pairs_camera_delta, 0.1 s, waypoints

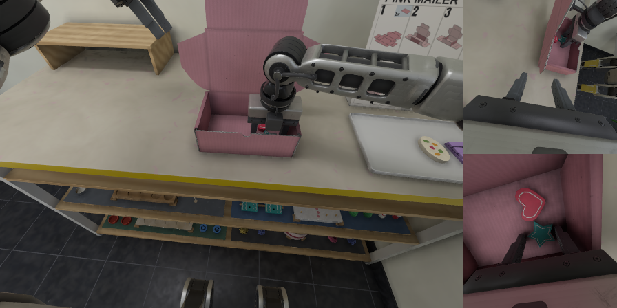R 94 -46 499, 1 53 85, 100 7 -6, 60. L -159 -287 432, 56 61 56, -6 70 -71, 50. Base. Head 5 50. Camera 370, 0 -64 -77

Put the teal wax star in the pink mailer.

L: position x=+0 y=+1 z=+0 rotation rx=+0.1 ry=-0.5 rz=-0.5 | base forward=+0 left=+0 turn_left=+0.0 | head pan=+0.1 tilt=-0.1
